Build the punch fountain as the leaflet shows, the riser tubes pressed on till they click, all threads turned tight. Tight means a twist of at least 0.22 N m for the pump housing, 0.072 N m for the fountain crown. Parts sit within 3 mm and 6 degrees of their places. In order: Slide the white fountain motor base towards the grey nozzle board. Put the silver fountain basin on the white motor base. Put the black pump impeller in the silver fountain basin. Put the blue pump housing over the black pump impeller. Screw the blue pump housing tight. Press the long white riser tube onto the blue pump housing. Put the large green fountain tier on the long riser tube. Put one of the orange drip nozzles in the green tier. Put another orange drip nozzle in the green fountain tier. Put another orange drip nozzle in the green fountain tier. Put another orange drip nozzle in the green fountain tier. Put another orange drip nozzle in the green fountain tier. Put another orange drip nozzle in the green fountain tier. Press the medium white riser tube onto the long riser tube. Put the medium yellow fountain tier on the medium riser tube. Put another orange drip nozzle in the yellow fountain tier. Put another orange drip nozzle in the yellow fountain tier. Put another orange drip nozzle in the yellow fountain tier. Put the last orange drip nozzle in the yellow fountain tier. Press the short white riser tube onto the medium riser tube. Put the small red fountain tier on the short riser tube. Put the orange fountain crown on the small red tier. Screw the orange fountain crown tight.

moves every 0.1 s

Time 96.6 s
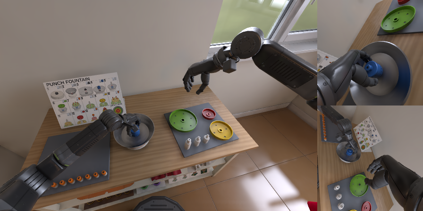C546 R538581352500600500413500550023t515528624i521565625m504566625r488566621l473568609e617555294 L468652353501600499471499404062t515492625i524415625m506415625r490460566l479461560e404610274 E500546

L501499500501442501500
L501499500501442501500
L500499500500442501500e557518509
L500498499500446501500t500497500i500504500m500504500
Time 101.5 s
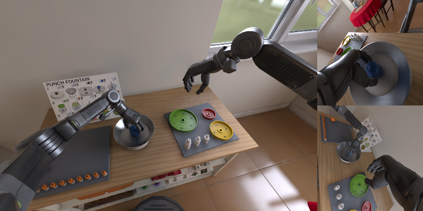C546 R538581352499600500413500550023t515528624i521565625m504566625r488566621l473568609e617555294 L468653354499600500403499525062t515492624i524415625m506415626r490460564l478460558e410594296 E500546

L500499498501447499500r500500502l501500501
L501498498500449499500r500500502e473509470
L502498498500451499500e489523467
L502498499501451499500e507540464
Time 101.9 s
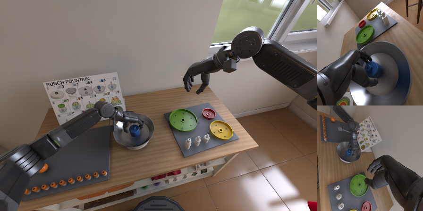C546 R538580352500600500413500550023t515528624i521565625m504566625r488566621l473568609e617555294 L468653353499600499412499453062t515492624i524415625m506415626r490460566l479461559e399599283 E500546

L501499499501448500500e519545465
L500500499501446501500
L500499500501446501500
L500498500501446501500
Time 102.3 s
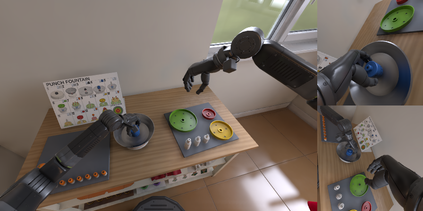C546 R538580352500600500413500550023t515528624i521565625m504566625r488566621l473568609e617555294 L468653354500600499468499405062t515492624i524415625m506415626r490460566l479461559e408615272 E500546

L500499500501446501500
L500499500500446501500
L501499499500452501500t500494500i500506500m500506500
L501499498500462501500t500488500i500511500m500511500
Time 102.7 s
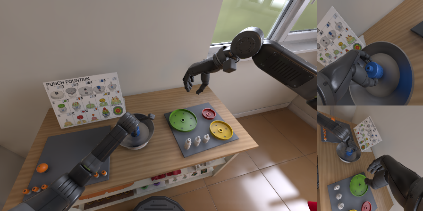C546 R538580352500600500413500550023t515528624i521565625m504566625r488566621l473568609e616555294 L468653354501600500542499409059t515491624i524416625m506416626r490460566l479461559e428623272 E500546

L500499498500475502500t500496500i500502500m500502499
Lt501491499i499503500m500503499r500500498l500500499
L499499499500503501500t501484498i499507499m500507498r500500497l500500497
L499499499500516500500t502481497i499510499m500510498
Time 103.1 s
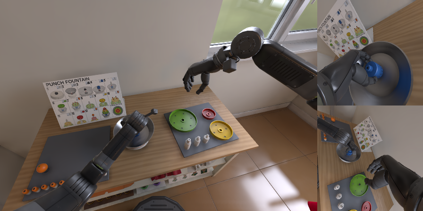C546 R538580352499600500413500550023t515528624i521565625m504566625r488566621l473568609e616555294 L468653354500600500559500419049t515485624i524421625m506420625r490460564l479460558e434624273 E500546

L499499499500529500500t501482497r500500497
L499499499500542500500t501480496i499511498m500511497r500500497l501499498e456490495
L499499499500550500500l501499498
L499499499500552500500m500511498r500500497l501499498
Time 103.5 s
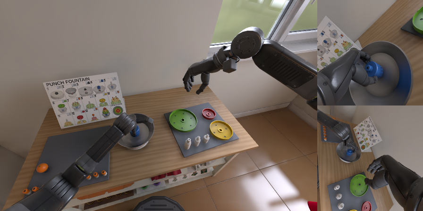C546 R538580352499600500413499550023t515528624i521565625m504566625r488566621l473568609e616555294 L468653354499600500508500400048t516484624i524422625m506421625r490460561l479460555e419621271 E500546

L499499499500552499500t500480496m500510498l500500498
L499499499500553499500r500499497l500500498
L499499499500553499500
L499499499500551499500r500499498l500499498
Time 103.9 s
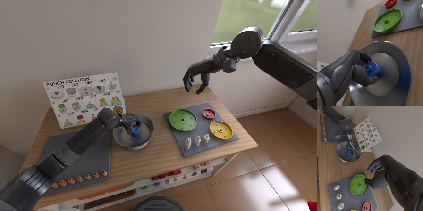C546 R538580352500600500413500550023t515528624i521565625m504566625r488566621l473568609e617555294 L468653354499600500437499422048t516484624i524422625m506421625r490459558l479459553e404609275 E500546

L499499499500550499500
L499499499500550499500
L499499500499550499500t499480496i499511499r499499499
L499499500499552500500
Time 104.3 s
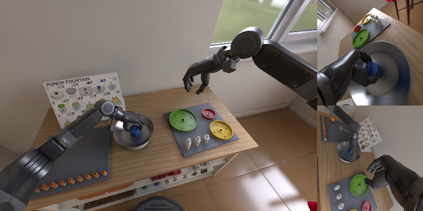C546 R538580352500600500413500550023t515528624i521565625m504566625r488566621l473568609e616555294 L468653354499600500402499482048t516484624i524421625m506421625r490459557l478459551e405602286 E500546

L499499500500549500500
L499498499500539499500
L499498499500528500500
L500498499500514500500
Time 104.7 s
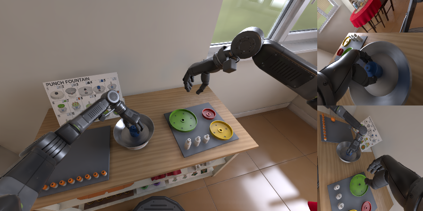C546 R538580352500600500413500550023t515528624i521565625m504566625r488566621l473568609e616555294 L468653353500600500407500538048t515484624i524421625m506421625r490458556l478458551e415597296 E500546

hold
hold
hold
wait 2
L500498500
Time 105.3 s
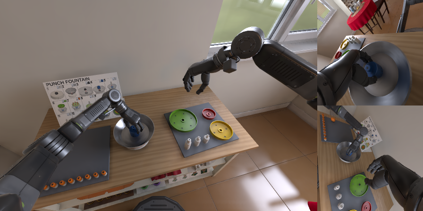C546 R538580352500600500413500550023t515528624i521565625m504566625r488566621l473568609e617555294 L468653353500600500409500541048t515484624i524422625m506421625r490458556l478458551e416597297 E500546

hold
hold
L500498500500508500500
L500498500500516500500
L500498500500519500500
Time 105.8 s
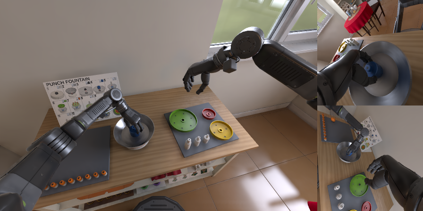C546 R538580352500600500413500550023t515528624i521565625m504566625r488566621l473568609e617555294 L468653354500600500414500551048t515484624i524421625m506421625r490458556l478458551e419595300 E500546

L500498500500519500500
L500498500500519500500
L500498500501519500500
L500498500501520500500
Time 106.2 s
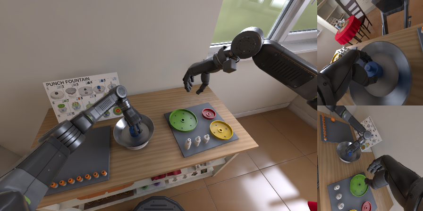C546 R538580352500600500413500550023t515528624i521565625m504566625r488566621l473568609e616555294 L468653354501600500430500572048t517484624i524421625m506421625r490458556l478458551e426592304 E500546

L500498500500520501500t497480496r500499499
L499498500500519501500
L499498499500519500500
L499499499500497500500t493481496m501510498
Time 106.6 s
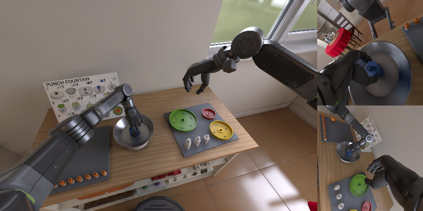C546 R538580352499600500413500550023t515528624i521565625m504566625r488566621l473568609e616555294 L468653354500600500452500588047t520483624i523420626m505421625r490457556l478458551e434589308 E500546

hold
Lt490481496
L500499499
hold
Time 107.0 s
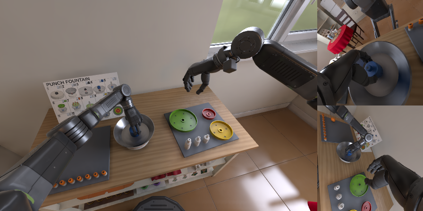C546 R538580352500600500413500550023t515528624i521565625m504566625r488566621l473568609e617555294 L468653354500600500444500583048t517483624i524421626m506421625r490457556l478458551e432590307 E500546

Lt495486498i500509499m501508499
Lt498495500i500503500m500503500
Lt500501500i500499500m500499500
Li500498500m500499500
Lt499502500i500498500m500498500
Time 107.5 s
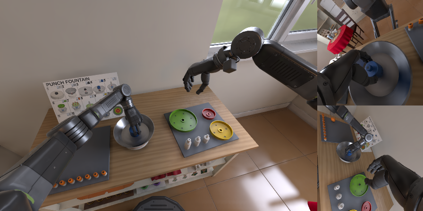C546 R538580352499600500413500550023t515528624i521565625m504566625r488566621l473568609e616555294 L468653354500600500444500583052t517485624i524419626m506419626r490457556l478458551e432590307 E500546

Lt499502500i500498500m500498500
Lt499506500i499495500m500494500r500501501l500501501
Lt499506500m500496500r500503503l500501504
Lt499504500i500498500m501498500r500502506l500501503
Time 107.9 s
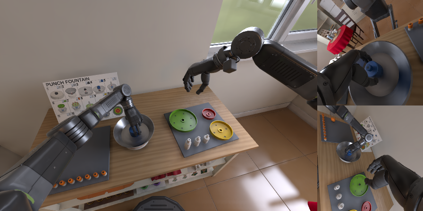C546 R538580352499600500413500550023t515528624i521565625m504566625r488566621l473568609e616555294 L468653354500600500444500583062t516491624i523414626m506414626r490460558l478460553e432590307 E500546

Lt499501500l501501506
L499497499t499500500i500501500r500500503
L499488499r500500502l501501504
L501479499r500500502l500500502
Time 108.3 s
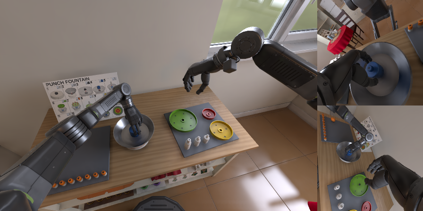C546 R538580352499600500413500550023t515528624i521565625m504566625r488566621l473568609e616555294 L468650354500600500444500583062t515491624i524415626m507415626r490460563l479461558e431590307 E500546

L508474497500499500500r500500502l500500501
R499498499 L518475494500497500500r500500502l500500501
R499493499 L534483491500494500500r500500502
R500487499 L547493488500492500500t500497500i500502500m500503500
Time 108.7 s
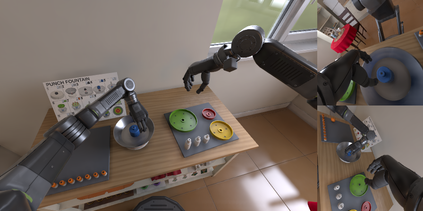C546 R538579352500600500413500550023t515528624i521565625m504566625r488566621l473568609e616555294 L478642352500600500439500580062t515491624i524415626m507415626r490460565l478461560e430589307 E500546

R500486499 L554498486500491500500t500492500i500508500m500509500e518508500
R500489498 L555498486500491500500t500499500i500503500m500505500e520506500
R499494498 L554497486500491499500t500494500i500502500m500503499l501500499
L554497486500491499500t500499500i500502500m500503500l501500500
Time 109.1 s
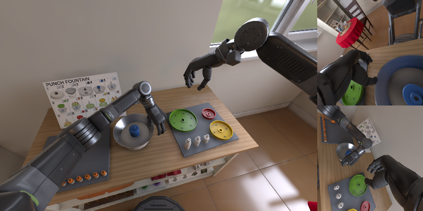C546 R538575352499600500413500550023t515528624i521565625m504566625r488566621l473568609e616553295 L501641346500600500429500571051t515486625i524419626m507421625r490460566l479461559e438592307 E500546

L554499486500490499500t500496500i500505500m500505500
L554500486500490500500t500496500i500505500
L554502486501491500500i500505500
L554502486501491499500t500496499m500503499e530498499
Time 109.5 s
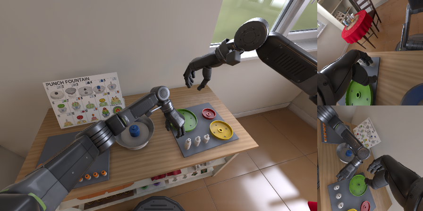C546 R538575352499600500413500550023t515528624i521565625m504566625r488566621l473568609e615553295 L525642341499600500420499561041t516482625i523425626m507426626r490460566l479461560e451595306 E500546

L550504486500491499500t500489498i500506499m500506498r500499498l500500498e525490503
L543505489500492499500t500499500i500501500m500501500r500500501l500501500e522486505
L531506492501495500500i500499500m500498501r500500501l500500501e518488504
L519505495501497500500l500500501e512491503
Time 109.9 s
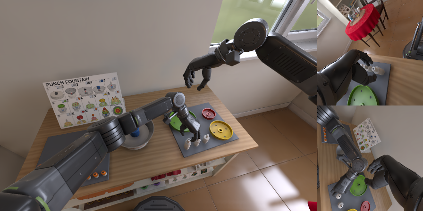C546 R538576352499600500413500550023t515528624i521565625m504566625r488566621l473568609e615553295 L541645337499600500415499553037t515479624i524427626m507427625r490460566l479461560e460590307 E500546

L509503497500498499500e505493503
L503500498e501495502
hold
hold
hold
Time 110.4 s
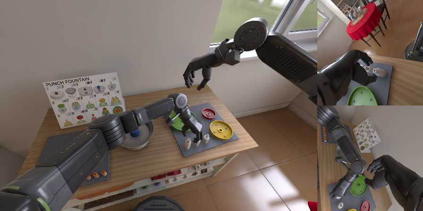C546 R538575352499600500413500550023t515528624i521565625m504566625r488566621l473568609e615553295 L543645336500600500414500552039t515480624i524426626m507426626r490460566l479461560e461588308 E500546

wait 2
R498499499 L498499499
R497498499
L498499499
hold
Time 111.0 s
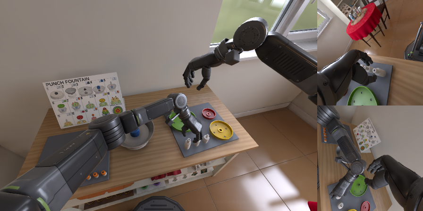C546 R537575352499600500413500550023t515528624i521565625m504566625r488566621l473568609e615553295 L543646336500600500414500552039t515480624i524426626m507426626r490460566l479461560e461588308 E500546

hold
hold
L499510499e504500499
L499522499501499500500e505502498
L499527499e506503497
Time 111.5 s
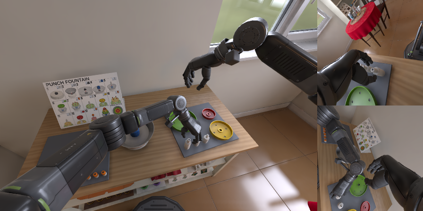C546 R537575352499600500413500550023t515528624i521565625m504566625r488566621l473568609e615553295 L543650336500600500414500551039t515480624i524426626m507426626r490460566l479461560e462589308 E500546

L499526498t500496500i500503500m500503500e508503497
L499520499t500494500i500505500m500506500e508503496
L499513499i500505500e506503496
L499506499t500495500i500506500m500506500e504503496
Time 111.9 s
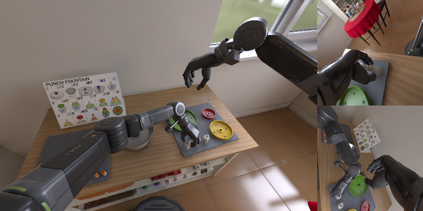C546 R537575352499600500413500550023t515528624i521565625m504566625r488566621l473568609e615553295 L543659336500600500414500551029t516475624i524431626m506431626r490460566l479461560e465590306 E500546

L499502499t499496500i500506500m500506500e503501498
Lt500501500i500506500m500501500
Lt500494498i500503499m500503498r500500499
Lt502480494i499507497m499508496r500500497l500500498
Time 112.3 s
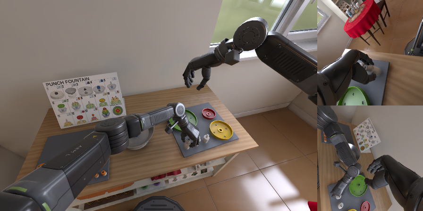C546 R537575352499600500413500550023t515528624i521565625m504566625r488566621l473568609e615553295 L543660336500600500414500551026t515476625i524435626m507434626r490460566l479461560e465590306 E500546

Lt503468489i498512495m499514494l501500497
L498498499t503468488i498515495m499515494r500500497
L498488499500499500500r500500497l501499497
L495478500i498516495m500516494r500500497
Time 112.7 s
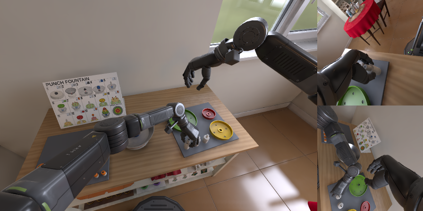C546 R537575352499600500413500550023t515528624i521565625m504566625r488566621l473568609e615553295 L542659336500600500414499550023t516472624i524434625m506434625r490460562l479461556e464590307 E500546

L483472503500495499500i497516495r500500497l500500498
L468472506500490500500r500500497l500500498
L455473509500487500500
L449476510500485500500m499516493r500499497l500499498e441490503
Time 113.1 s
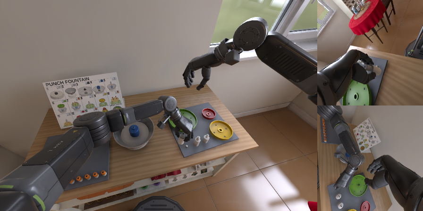C546 R537575352499600500413499550023t515528624i521565625m504566625r488566621l473568609e615553295 L531648339500600501408499540023t516472624i524434625m507434625r490460559l479460554e446587310 E500546

L447478511499484499500e442488499
L447480511499485500500
L447482511499485500500r500499499l500499498
L447483511500484500500
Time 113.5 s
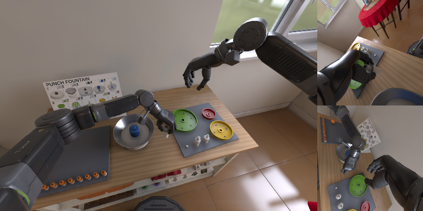C546 R538575352499600500413500550023t515528624i521565625m504566625r488566621l473568609e616553295 L509639344500600500402500518023t516472624i524434625m506434625r490459557l478459552e423583308 E500546

L445484512500484500500
L446485511500484500500r499499499e457487483
L445486512500484500500e459486481
L447488511499484500500e464489480
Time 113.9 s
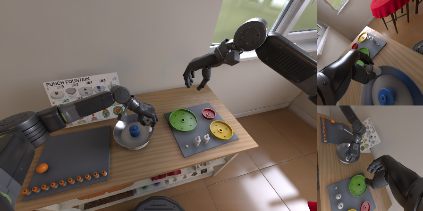C546 R538575352499600500413499550023t515528624i521565625m504566625r488566621l473568609e616553295 L487634349500600501400500494023t516472624i524434625m506434625r490458556l478458551e404578301 E500546

L450490510499485500500e469491480
L458494509500487500500
L472501506500492500500
L485507503500496500500
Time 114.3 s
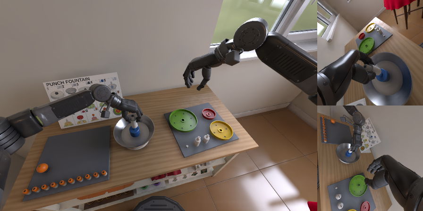C546 R538575352500600500413500550023t515528624i521565625m504566625r488566621l473568609e616553295 L469632353501600500403501476023t516472624i524434625m506434625r490458556l478458551e393575293 E500546

L494506501500498501500
L499503500
hold
R500499498
